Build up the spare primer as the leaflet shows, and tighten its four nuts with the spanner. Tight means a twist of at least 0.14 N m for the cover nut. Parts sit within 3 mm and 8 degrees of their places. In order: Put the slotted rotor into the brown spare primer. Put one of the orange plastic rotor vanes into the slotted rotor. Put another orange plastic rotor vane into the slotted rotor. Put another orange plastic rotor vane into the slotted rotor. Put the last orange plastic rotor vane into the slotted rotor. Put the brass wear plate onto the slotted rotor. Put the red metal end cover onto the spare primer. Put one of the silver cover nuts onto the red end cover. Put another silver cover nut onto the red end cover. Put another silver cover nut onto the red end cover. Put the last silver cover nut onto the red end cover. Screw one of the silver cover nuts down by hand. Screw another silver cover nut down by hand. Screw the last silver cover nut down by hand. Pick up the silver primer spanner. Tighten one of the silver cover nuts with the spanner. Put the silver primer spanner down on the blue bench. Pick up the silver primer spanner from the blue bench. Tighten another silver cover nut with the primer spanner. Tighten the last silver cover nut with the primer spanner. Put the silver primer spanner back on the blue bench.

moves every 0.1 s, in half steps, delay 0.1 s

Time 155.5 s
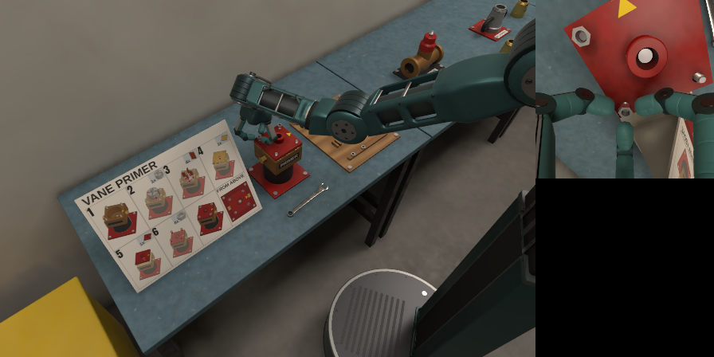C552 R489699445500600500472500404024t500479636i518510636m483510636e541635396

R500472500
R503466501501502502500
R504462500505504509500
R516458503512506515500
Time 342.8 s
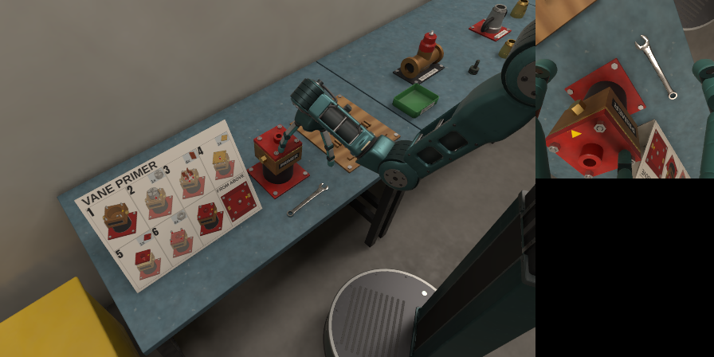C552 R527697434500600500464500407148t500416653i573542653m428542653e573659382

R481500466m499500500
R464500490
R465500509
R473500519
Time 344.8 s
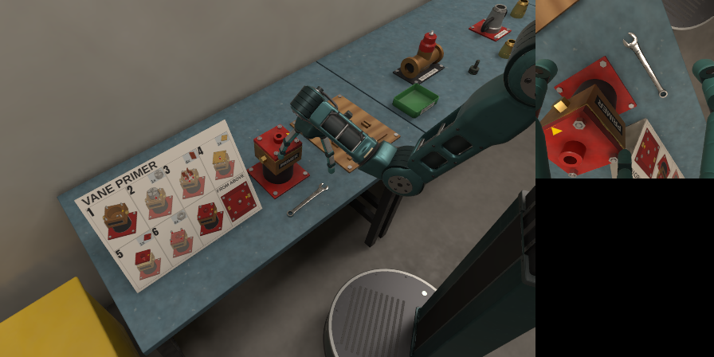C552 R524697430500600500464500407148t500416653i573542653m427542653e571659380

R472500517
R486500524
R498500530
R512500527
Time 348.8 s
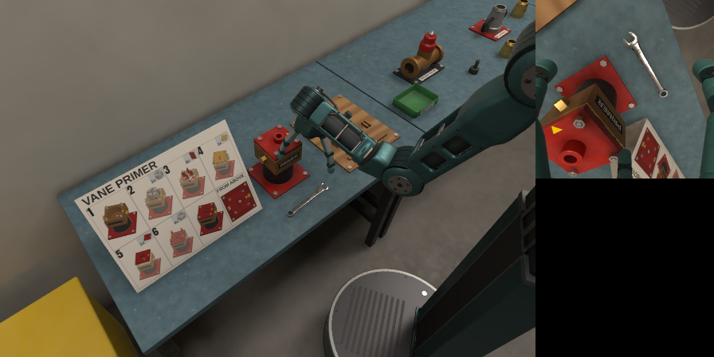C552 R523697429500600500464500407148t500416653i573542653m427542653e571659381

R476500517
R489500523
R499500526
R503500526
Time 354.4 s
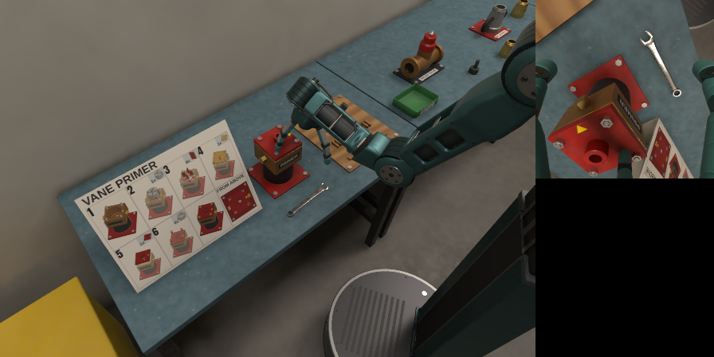C552 R526697437500600500464500407148t500416653i573542653m427542653e571658384

R515500460
R498500460
R493502475
Rm499500500
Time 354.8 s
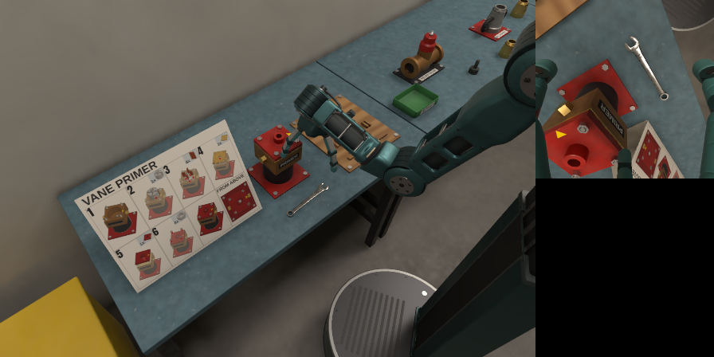C552 R527697429500600500464500407148t500416653i573542653m428542653e574660379

hold
Rm499500499
R496498501
R478498499
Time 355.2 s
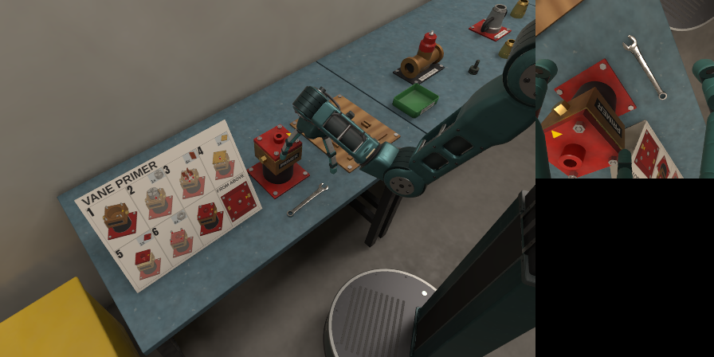C552 R527697430500600500464500407148t500416653i573542653m427542653e574660380

R462498501
R465498509
R476500517
R489500523
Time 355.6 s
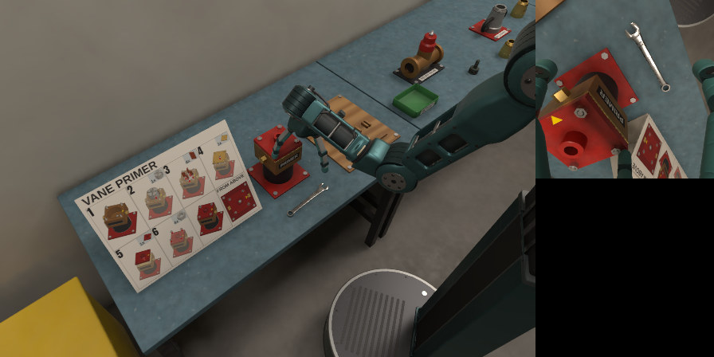C552 R520697431500600500465500406148t500416653i573542653m426543652e568658382

R499500526
R503500526
R509500524m503498502
R521500518
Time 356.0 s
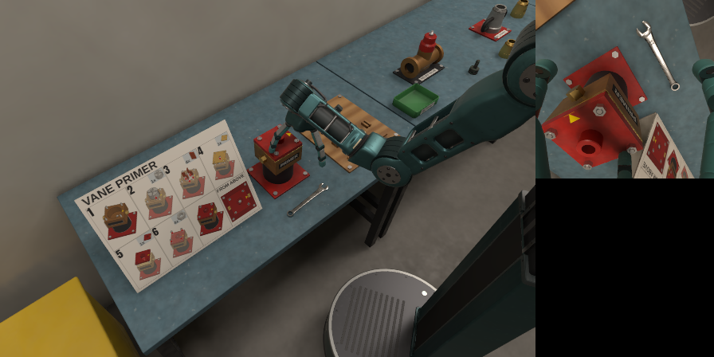C552 R521697437500600500464500407148t500416653i573542653m426542652e567657385

R531500508m501500501
R536500489
R532500471
R515500460
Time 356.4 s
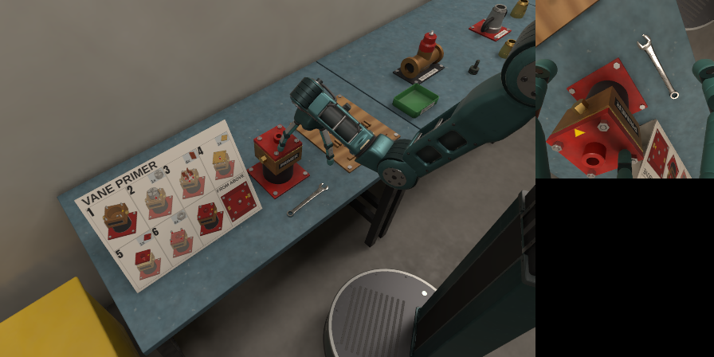C552 R528697435500600500464500407148t500416653i573542653m427542653e573659382

R494500462
R472500476
R459502494
R465500509
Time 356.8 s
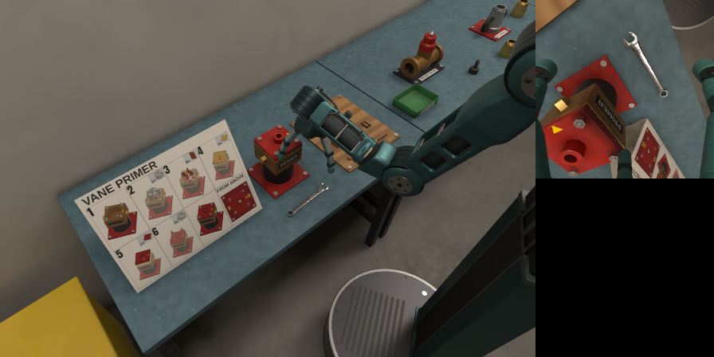C552 R523697429500600500464500407148t500416653i573542653m427542653e571659381

R476500517
R487500524
R497500527m501500500
R503500526
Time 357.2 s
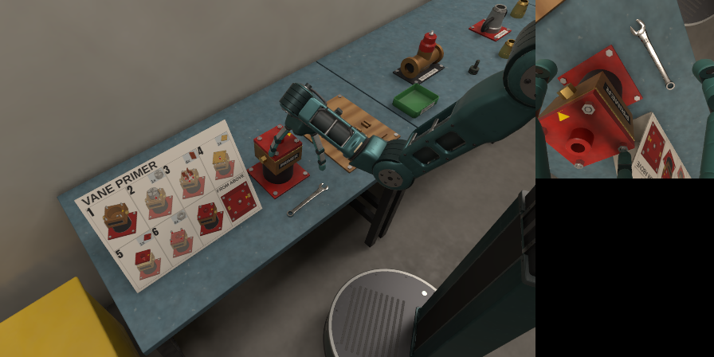C552 R520697434500600500465500407148t500416653i573542653m425543652e567657383

R509500524
R522500520m502499501
R533500509
R536500489
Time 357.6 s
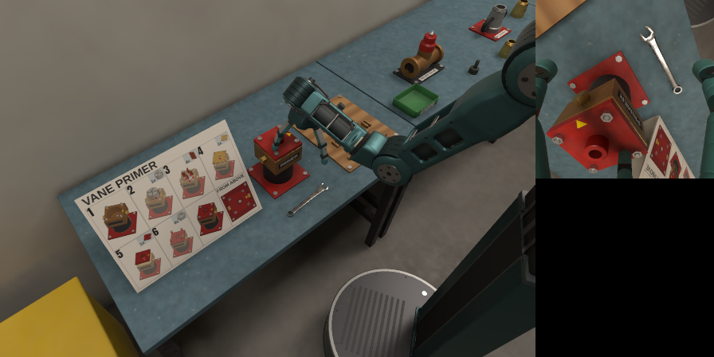C552 R524697438500600500464500407148t500416653i573542653m427542653e570657385

R532498471
R515500460
R494500460
R472500476
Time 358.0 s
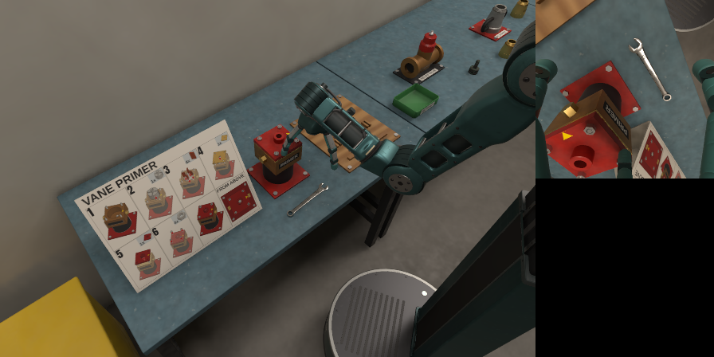C552 R527697431500600500464500407148t500416653i573542653m427542653e574660380

R461502493
R465500509
R475500520
R488500526
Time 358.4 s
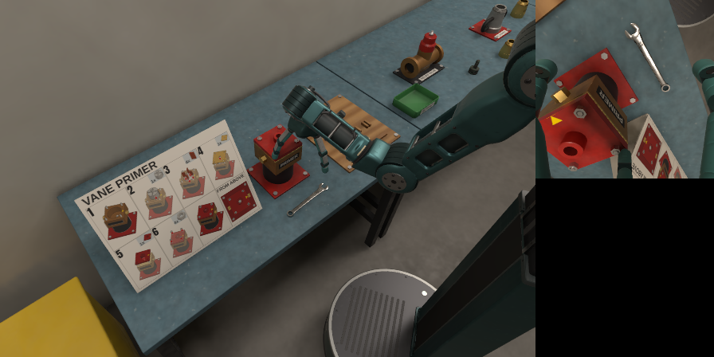C552 R520697431500600500465500406148t500416653i573542653m426543652e568658382

R499500526m501500500
R503500526
R509500524m503498501
R521500518
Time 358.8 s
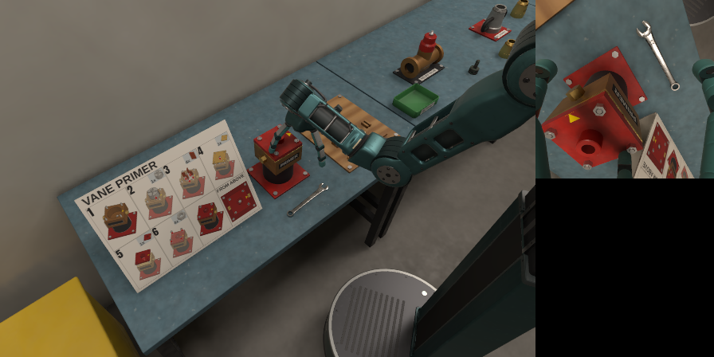C552 R521697437500600500464500407148t500416653i573542653m427542652e567657385

R533500509m501500500
R537500491
R532500471
R515500460
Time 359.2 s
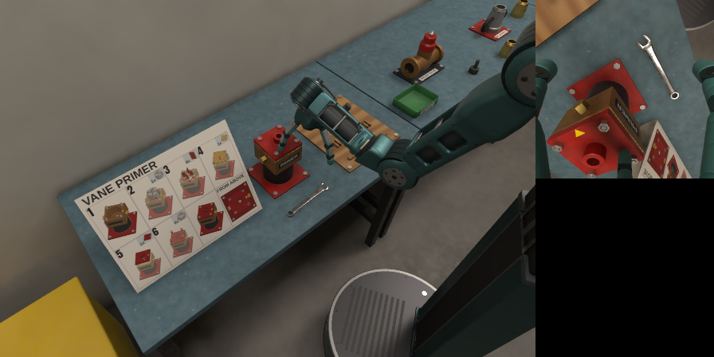C552 R528697435500600500464500407148t500416653i573542653m427542652e573659382

R498500460
R491500476
hold
R500500500
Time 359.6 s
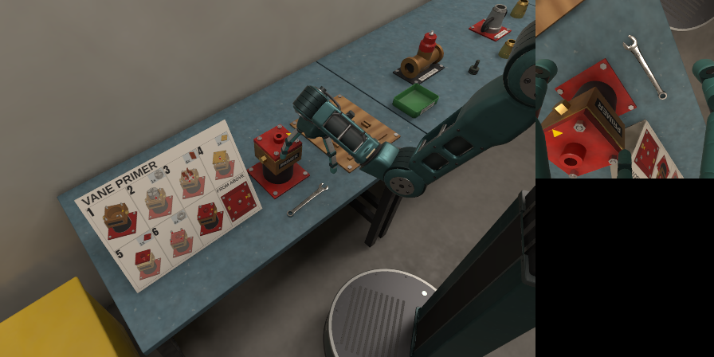C552 R527697429500600500464500407148t500416653i573542653m427542652e574660379

hold
Rt500503500i498499500m503498500
R500494500t500508500i493496500m508496500
R498486501t500512500i490494500m511494500
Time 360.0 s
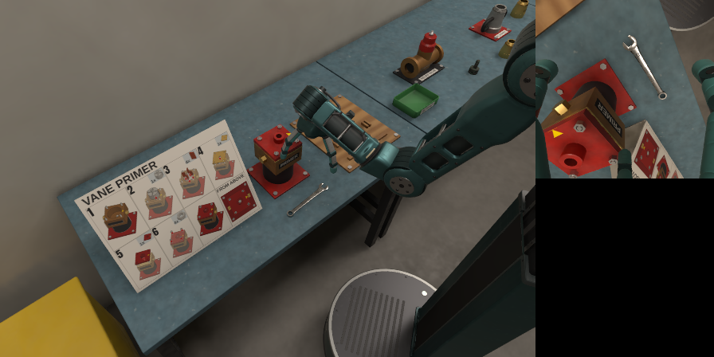C552 R527696429500600500464500407140t500421653i568540653m433539653e574660380

R498472501t500510500i491495500m510494500
R499464498501504502500t500508500i491495500m510494500
R502472495505512509500t500505500i491495500m510494500
R503486490512522515500t500505500i491495500m510494500
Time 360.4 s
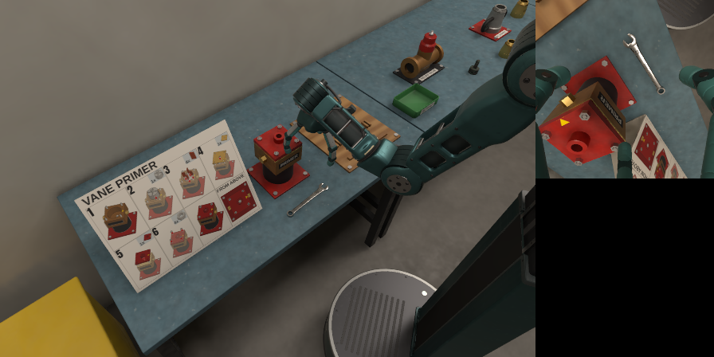C552 R527690429497600502460501408118t500431653i559534653m444533653e573660380

R501500487513528519500t500506500i491495500m510494500
R501506485511530519500t500507500i491495500m510494500
R501510487511528519500t500508500i491495500m510494500
R501510487510528522500t500508499i490494499m510494498
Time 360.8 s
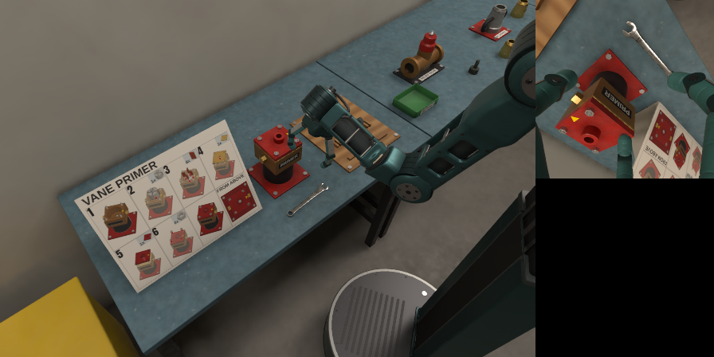C552 R527691427485598513442502419096t500439653i548528653m455526653e578662375

R501510487508528523500t500508499i490494499m510494493
R501512487506530523500t500509500i490494495m510494490
R501512487507530525500t500509500i490494490m511494486
R502512489505528526500t500511498i489494486m510494490
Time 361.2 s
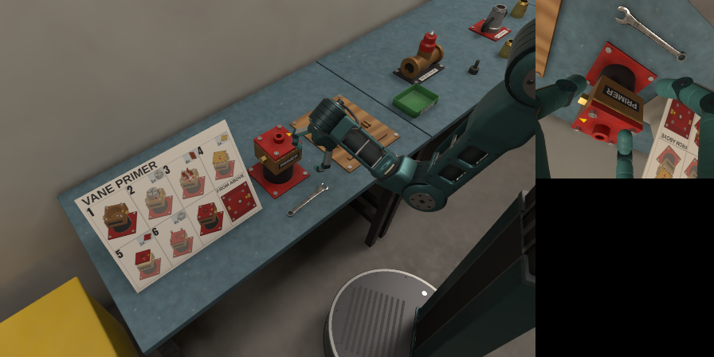C552 R527693424472593524426494433068t500450653i535520648m469518643e585664371

R500514489503528525500t500512493i490494489m509495494
R500514489501528525500t500512489i490495493m503498498
R500516489499528526500t500512486i497498497m504498499
R501516491497526527500t500511491i497498499
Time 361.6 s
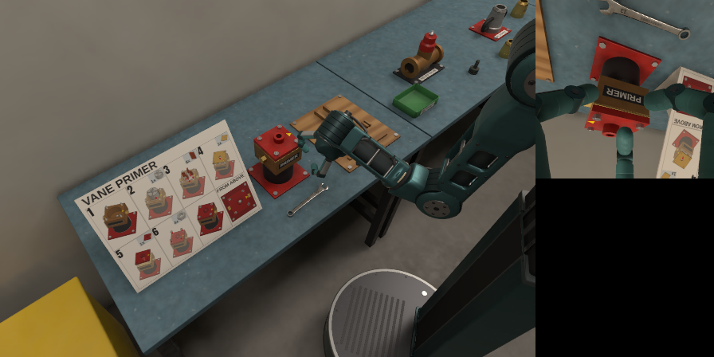C552 R527696422460586532416480450044t500465642i524514637m476514637e591665368

R501516491497526527500t500509495i498499500
R502514493494528525500t500503501i498499499
R502516493493526526500t500496503i495497498m504498498
R502516493493526526500t500497499i499499500m500500501
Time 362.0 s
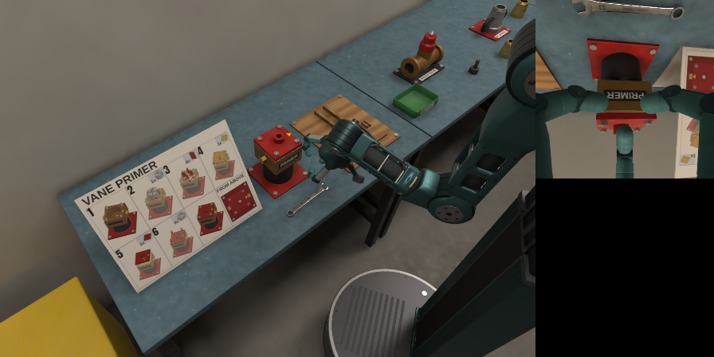C552 R527699420451578538413461469036t500471639i522513636m479512636e597665365

R501518491490526525500t500503498m499500501
R500518494487526524500m498501501
R500518496485526523500
R500518494483526523500
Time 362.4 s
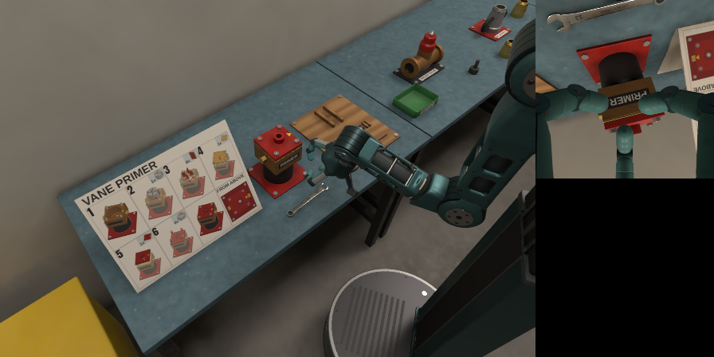C552 R527703419445572542418444490034t500474637i521512636m478513637e601665363

R500518494482526521500t500501500
R500518496482526520500
R500518496479526518500
R500520496478526516500
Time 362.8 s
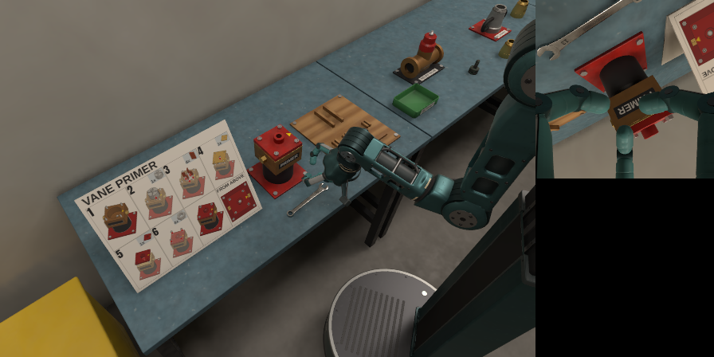C552 R527708418443570543429431518034t500475637i521512636m478513637e603665362

R500518496478524515500
R500518496474524512500
R499518498474526510500
R499518498475526507500
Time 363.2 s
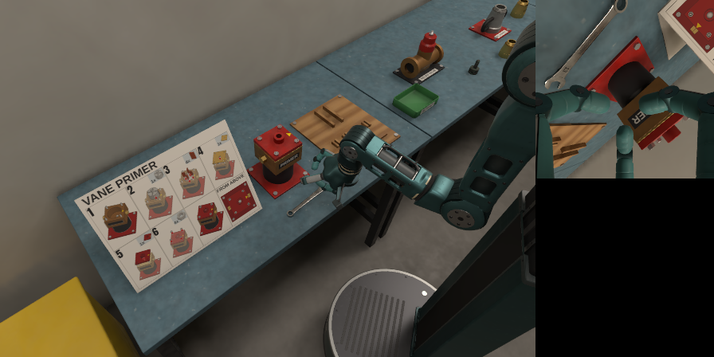C552 R527711417445572541440431540034t500475637i521512636m478513637e601665362

R499518498475526507500
R497516499474526505500
R499516498474526503500
R499516498473526501500
